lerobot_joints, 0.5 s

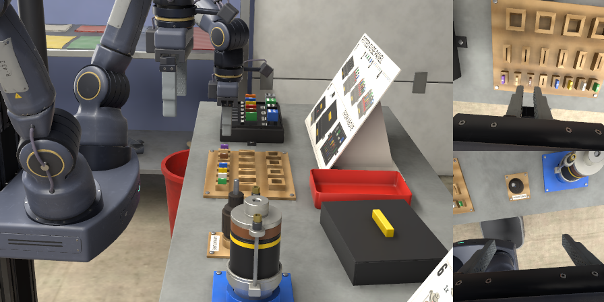R joints -8 -7 -6 88 -21 99 -1, 326 -329 291, 0 0 -100, 0 -100 0, 110. L joints -19 21 9 108 -24 63 44, 385 91 96, -1 0 -100, 5 -100 0, 16. Torso joints 452. Base. Camera 477 -1353 596, -6 93 -36, 100 7 2
{"right_j1.pos": -7.8, "right_j2.pos": -7.5, "right_j3.pos": -5.7, "right_j4.pos": 88.5, "right_j5.pos": -21.1, "right_j6.pos": 99.2, "right_j7.pos": -1.2, "right_grip.pos": 100, "left_j1.pos": -18.8, "left_j2.pos": 21.1, "left_j3.pos": 9.2, "left_j4.pos": 108.2, "left_j5.pos": -23.7, "left_j6.pos": 63.1, "left_j7.pos": 43.8, "left_grip.pos": 15, "t1.pos": 451.5, "forward.pos": 0.0, "left.pos": 0.0, "turn_left.pos": 0.0}

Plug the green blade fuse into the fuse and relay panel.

{"right_j1.pos": -7.8, "right_j2.pos": -7.5, "right_j3.pos": -5.7, "right_j4.pos": 88.5, "right_j5.pos": -21.1, "right_j6.pos": 99.2, "right_j7.pos": -1.2, "right_grip.pos": 100, "left_j1.pos": -30.5, "left_j2.pos": 35.8, "left_j3.pos": 13.1, "left_j4.pos": 97.2, "left_j5.pos": -24.7, "left_j6.pos": 64.2, "left_j7.pos": 59.2, "left_grip.pos": 15, "t1.pos": 451.6, "forward.pos": 0.0, "left.pos": 0.2, "turn_left.pos": 0.0}
